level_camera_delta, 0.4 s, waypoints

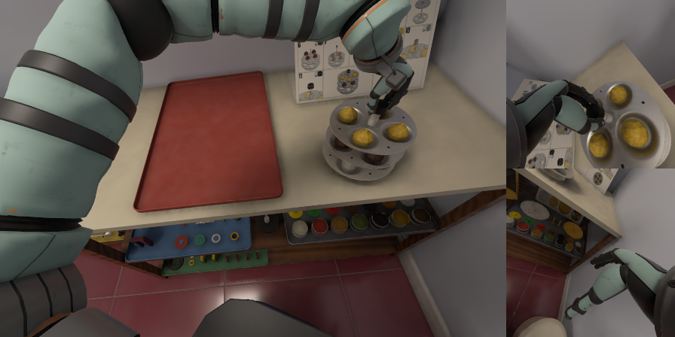R 447 428 -59, -10 99 -5, 37 8 92, 81, tips 13 -10 103, 18 89 104, 3 90 105. L 230 297 351, 0 100 1, -90 0 -43, 23, tips 13 -22 104, 20 -57 105, 5 -57 105. Base. Head 22 41. Camera 473, -8 81 58, 100 9 0

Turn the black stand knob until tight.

R500500500 L499500500500470500505t500503500i500497500m500497500 B500500500
